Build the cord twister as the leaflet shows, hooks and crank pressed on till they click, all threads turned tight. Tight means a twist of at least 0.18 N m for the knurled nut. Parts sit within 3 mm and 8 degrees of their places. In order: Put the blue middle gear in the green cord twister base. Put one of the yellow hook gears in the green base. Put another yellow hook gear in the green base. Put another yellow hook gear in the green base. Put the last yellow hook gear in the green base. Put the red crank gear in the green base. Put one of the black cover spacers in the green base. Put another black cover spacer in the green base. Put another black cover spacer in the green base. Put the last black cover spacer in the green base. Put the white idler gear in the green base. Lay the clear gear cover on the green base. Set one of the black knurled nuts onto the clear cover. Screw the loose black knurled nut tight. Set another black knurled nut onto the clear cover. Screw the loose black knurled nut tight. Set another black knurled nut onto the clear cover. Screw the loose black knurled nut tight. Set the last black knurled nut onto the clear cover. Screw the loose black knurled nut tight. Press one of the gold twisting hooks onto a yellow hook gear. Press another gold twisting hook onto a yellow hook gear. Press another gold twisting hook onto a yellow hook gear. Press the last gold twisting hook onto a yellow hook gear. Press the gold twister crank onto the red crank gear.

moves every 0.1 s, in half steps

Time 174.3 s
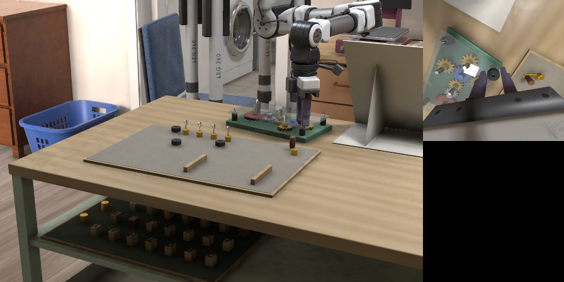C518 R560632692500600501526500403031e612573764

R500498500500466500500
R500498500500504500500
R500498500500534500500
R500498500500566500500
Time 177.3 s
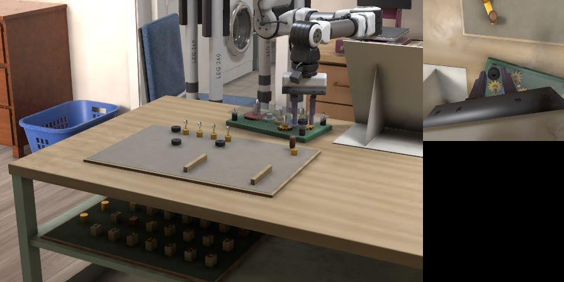C518 R560632692501600500400501506031e613579764

R501500498500388500500
R498498499500390500500e499486502
R498500499499390502500
R500500500500390500500e499486502
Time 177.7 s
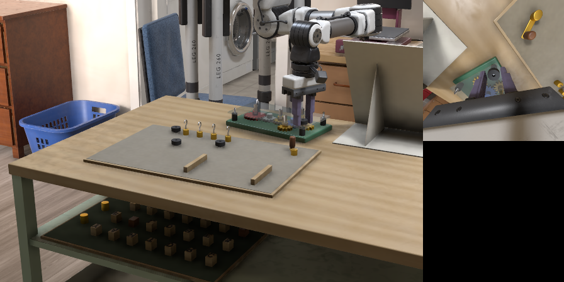C518 R560632692500600500424500436031e613576764

R500500500500388500500
R500498500500388500500e499488502
R498500499500388500500
R500500500500390500500e497484501
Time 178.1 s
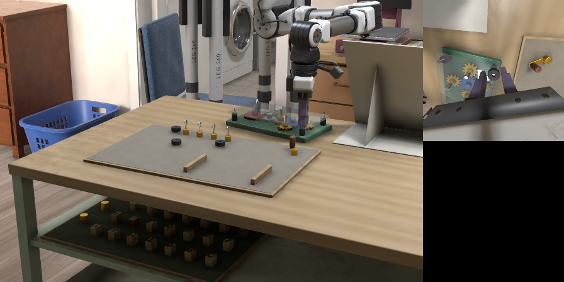C518 R560632692501600500490501400031e612575764

R500500500500396500469
R502498501498428499500
R500500500500466500500
R500500500500504500500
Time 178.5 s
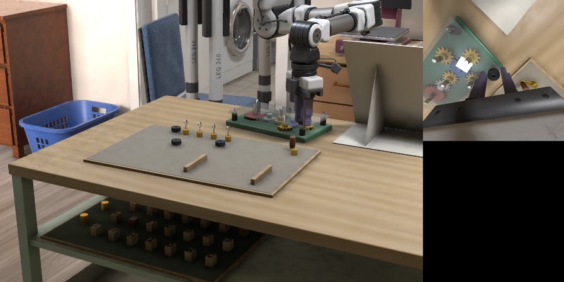C518 R560632692501600500540500408031e612573765

R500500500500532500500
R500500500500564500500e502504501
R500500500500590500500
R500502500500602500500e501510498
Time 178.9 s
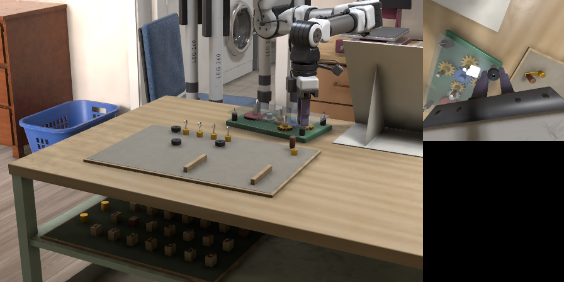C518 R560632692501600500512500401024e612574764

R500502500500604500500
R500502500500604500500e502506501
R500502500500606500500
R500502500500606500500
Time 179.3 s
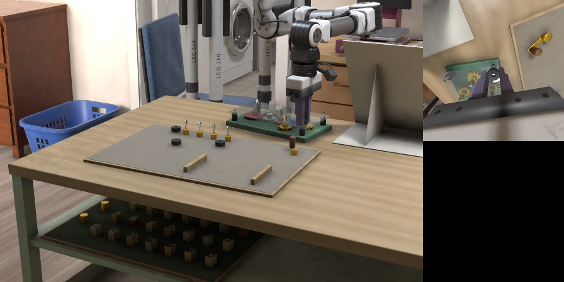C518 R560632691500600500436500423023e613576764

R502502501500604500500e504512502
R501502503500604500500
R501502503500604500500e502504501
R501502503500606500500
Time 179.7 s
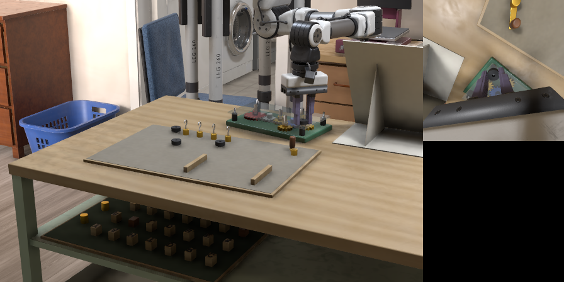C518 R560632691500600500401500484023e613578764

R502502501501606498500
R502502501501604498500e500504500
R502502501501598498510
R502502501501568498508
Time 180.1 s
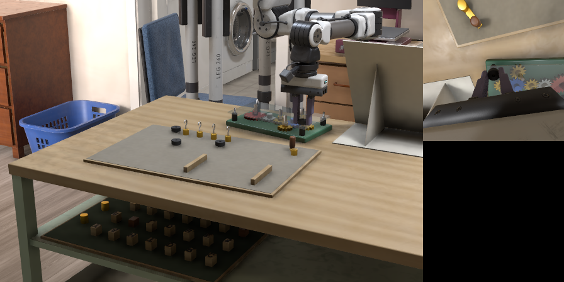C518 R560632691500600500415500552023e613579764

R504502502501536498500
hold
hold
R498500499500500500500
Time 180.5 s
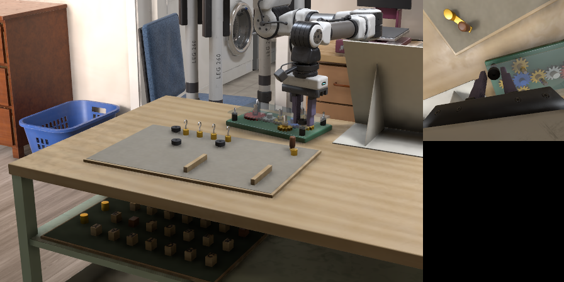C518 R560632692501600500424500565031e613580764

hold
hold
hold
hold
R500500500500458500500e503496504
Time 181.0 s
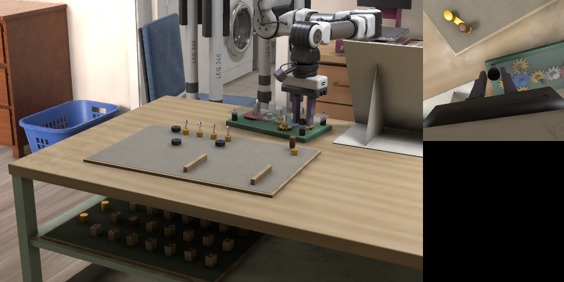C518 R560632692500600500424500564031e613580764

R500500500500414500500
R500500500500390500500e501490503
R500500500500390500500
R500498500500390500500e501490503
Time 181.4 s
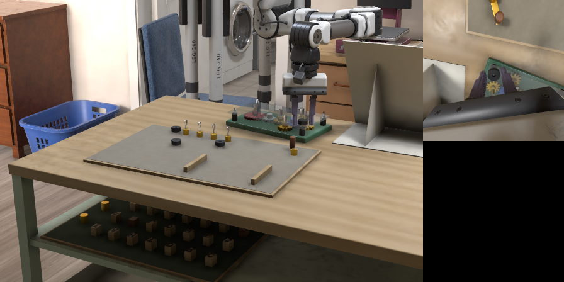C518 R560632692500600500400500497031e613578764

R500498500500390500500
R500500500500388500500e499486502
R500502500500388500500
R500500500500388500500
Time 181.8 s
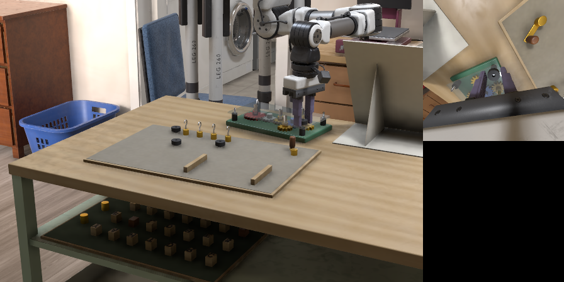C518 R560632692501600500430501428031e613576764

R500500500500390500500e499486502
R500500500500390500500
R500498500498390499500
R500500500500390500500e499490502
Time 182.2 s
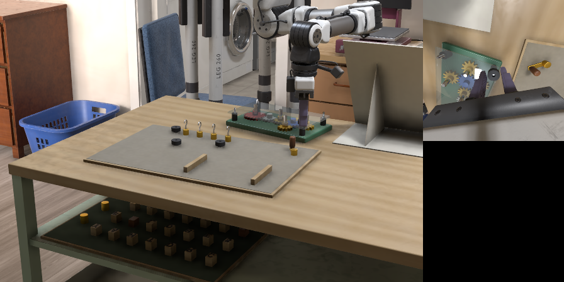C518 R560632692501600500489500401031e612575764

R500500500500396500469
R500500500500426500500
R498500499500466500500
R500500500500504500500
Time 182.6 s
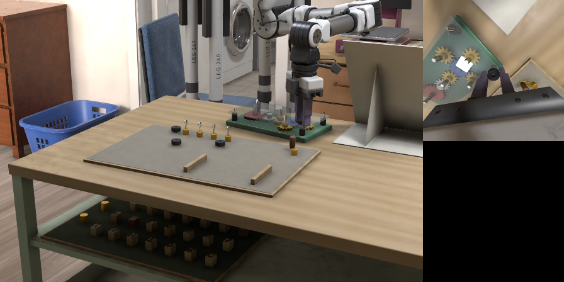C518 R560632692501600501540500408025e612573764

R500500500500532500500
R500500500500564500500e502502501
R500500500500590500500
R500500500500602500500
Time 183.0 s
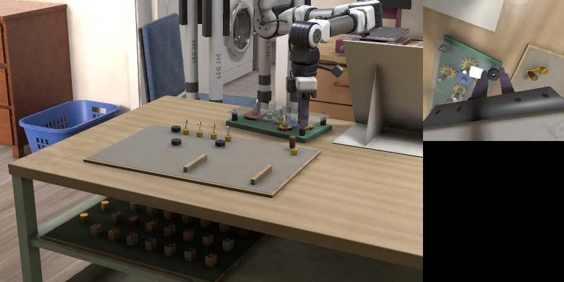C518 R560632692501600500494500400025e612574764

R500500500500604500500e502508501
R500500500500606500500
R500500500500606500500
R500500500500604500500e504512502
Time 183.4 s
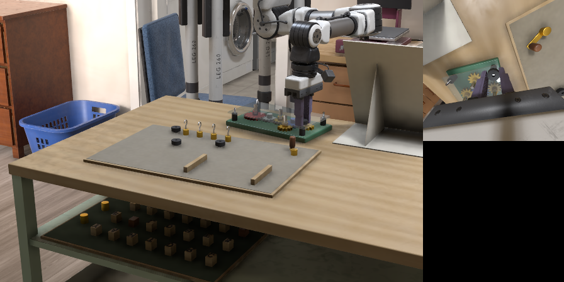C518 R560632691501600500429501429025e613577764

R502500501500604500500
R502500501500604500500e502504501
R502500501500606500500
R502500501500606500500e502506501
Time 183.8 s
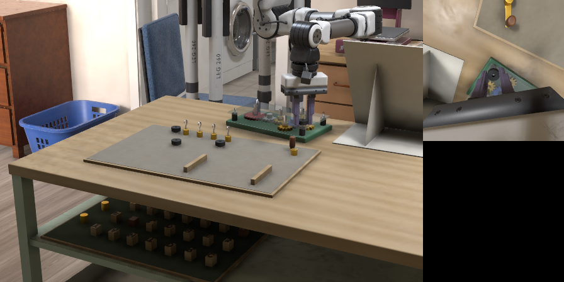C518 R560632691500600500400500494025e613578764

R502502501500604500500
R502502501500604500500e502506501
R502502501501598498510
R502502501501570498506
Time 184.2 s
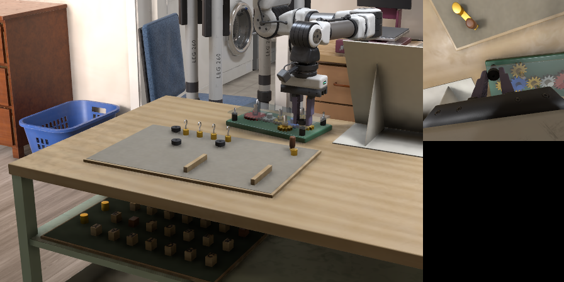C518 R560632691500600500415500553025e613579764

R502502501500536500500
R502500501
R500498500500502500500
hold
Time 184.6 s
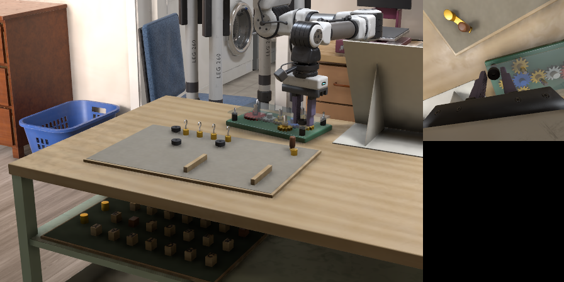C518 R560632692500600500424500566031e613580764

hold
hold
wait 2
R500500500500458500500e498490499
R500500500500416500500
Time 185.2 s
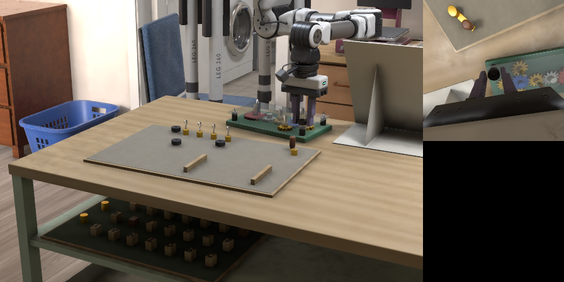C518 R560632692500600500414500551031e613580764

R500500500500390500500
R499500502500390500500e498490499
R500500500500390500500
R500500500500390500500
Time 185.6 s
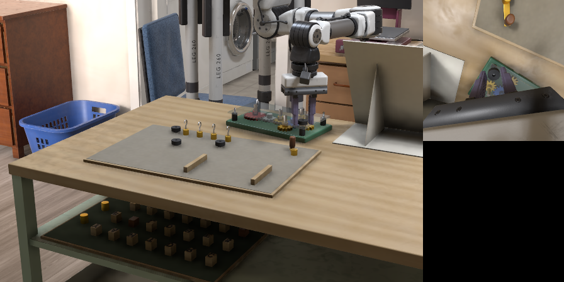C518 R560632692501600500402501478031e613578764

R500500500499388502500e501490503
R500500500500388500500
R500498500500388500500
R500500500500390500500e498492499
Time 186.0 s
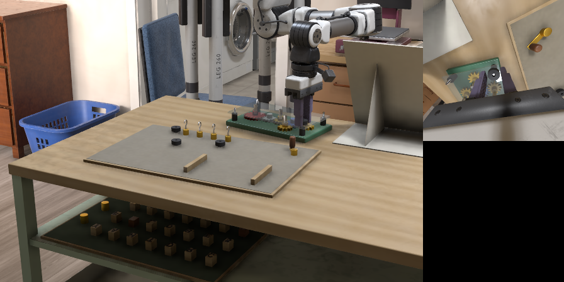C518 R560632692501600500445501416031e613576764

R500502500500390500500
R500500500500390500500e497482501
R498500499500388500500
R501498498498394499469
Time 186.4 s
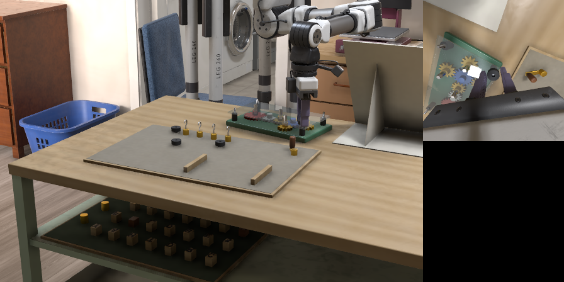C518 R560632692501600501518501402031e612574764

R500500500500428500500
R500500500500466500500
R500500500500504500500e501494503
R500500500500532500500
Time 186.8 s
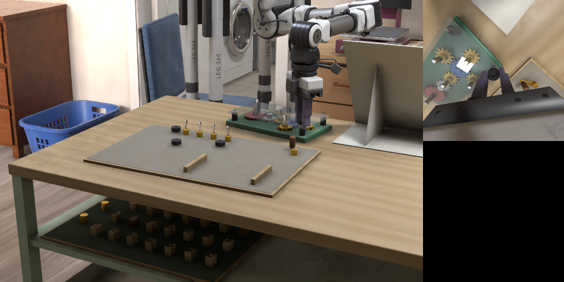C518 R560632692501600501536500407025e612573764

R500500500500566500500
R500500500500590500500e504510502
R500500500500602500500
R500500500500604500500e502506501
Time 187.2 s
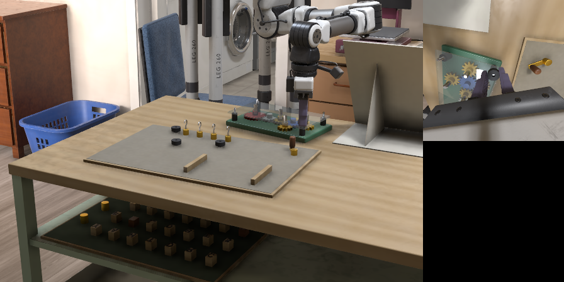C518 R560632692501600501476501403025e612575764

R500500500500604500500
R500502500500606500500
R500502500500606500500e504512502
R502502501500604500500
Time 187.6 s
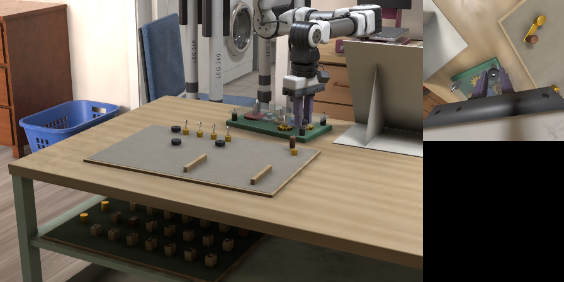C518 R560632691501600500423501436025e613577764

R502502501500604500500e502506501
R501502503502604501500
R501502503502606501500e502506501
R502502501502606501500
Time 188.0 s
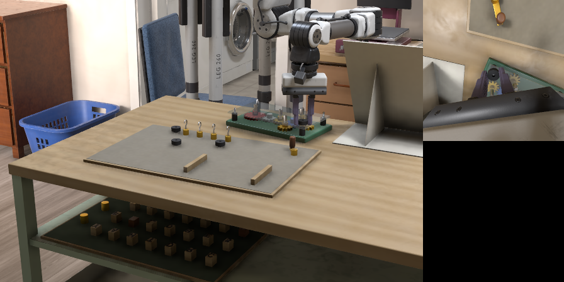C518 R560632691501600500401501512025e613579764

R502502501500604500500
R502502501500598500510e502508501
R502502501500568500507
R502502501500536500500
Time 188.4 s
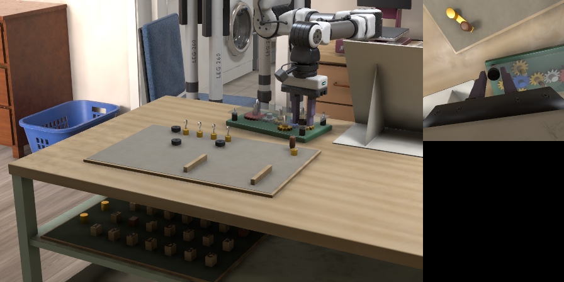C518 R560632692500600500423500563035e613580764

hold
hold
hold
hold
hold
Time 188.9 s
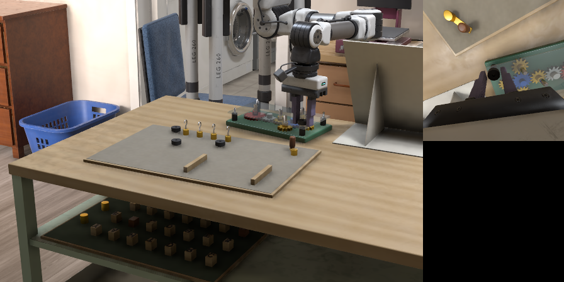C518 R560632692500600500424500566032e613580764

R500500500500458500500
R500500500500416500500e498490499
R500500500500392500500
R500498500500390500500e499486502
